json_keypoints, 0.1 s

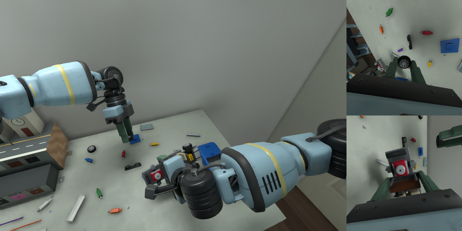R 423 26 107, 60 39 -70, 60 35 72, 75. L 532 164 144, -42 -22 -88, 91 -15 -39, 33. Base. Head 0 42. Camera 170 0 574, 74 0 -67, 0 -100 0
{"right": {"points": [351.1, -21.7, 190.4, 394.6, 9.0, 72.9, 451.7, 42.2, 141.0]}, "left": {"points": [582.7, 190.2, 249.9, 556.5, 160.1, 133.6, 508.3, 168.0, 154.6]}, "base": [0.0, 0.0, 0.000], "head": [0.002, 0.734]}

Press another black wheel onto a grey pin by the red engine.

{"right": {"points": [352.1, -20.7, 191.1, 398.9, 11.4, 77.2, 450.0, 41.1, 138.2]}, "left": {"points": [567.7, 167.0, 260.9, 513.8, 134.6, 158.2, 497.3, 132.9, 169.3]}, "base": [-0.1, 0.0, 0.000]}
